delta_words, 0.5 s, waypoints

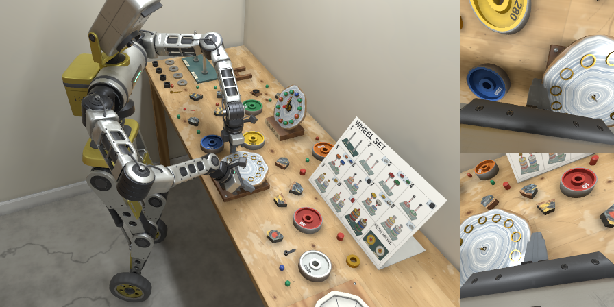R 93 1028 972, 70 69 16, 23 -1 -97, 0. L 31 1031 1167, -1 100 7, 30 7 -95, 0. Base. Camera 1088, 1 66 75, 100 -2 0

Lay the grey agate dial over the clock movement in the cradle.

R left 8 away 20 tipaway 2 ccw 3 tipleft 1 open 1 L right 3 up 2 near 14 tipnear 2 cw 1 B500500500
